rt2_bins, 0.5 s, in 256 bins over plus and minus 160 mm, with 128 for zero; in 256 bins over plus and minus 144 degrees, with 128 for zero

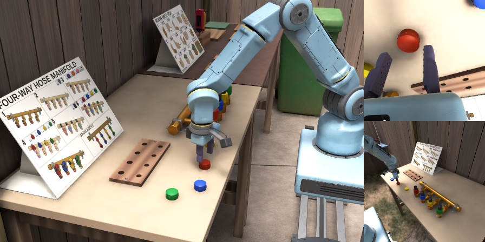R 460 318 48, 1 0 -100, 26 96 0, 50. Camera 204 1311 662, 27 -86 -44, -95 -30 0

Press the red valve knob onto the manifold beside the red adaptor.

0 127 123 109 128 128 128 79
